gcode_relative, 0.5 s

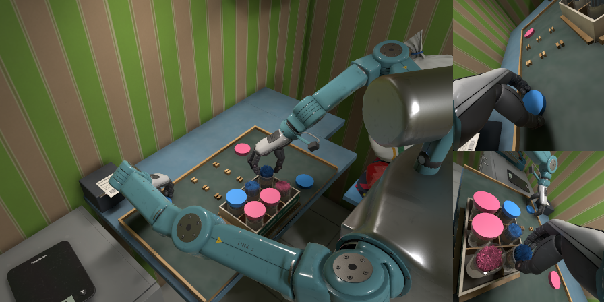R 476 -70 114, 2 0 -100, 70 71 1, 40, tips 16 18 125, 21 73 126, 4 73 125. L 674 187 30, 0 1 -100, -38 92 1, 66, tips 15 -6 124, 21 -87 125, 4 -87 125. Base. Camera 35 558 824, 53 -55 -64, -73 -68 -2

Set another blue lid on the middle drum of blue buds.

T1 G91 G1 X0.0 Y0.0 Z0.7 A0.0 B0.0 C0.0 S40.6
T1 M100 (thumb) -0.6 -6.9 0.6
T1 M100 (index) 0.3 5.2 1.0
T1 M100 (middle) -0.3 3.0 0.7
T2 G91 G1 X0.1 Y0.0 Z-1.9 A0.0 B0.0 C0.0 S54.2
T2 M100 (thumb) -0.1 -6.3 0.0
T2 M100 (index) 0.8 5.8 -0.4
T2 M100 (middle) -0.1 5.1 -0.7
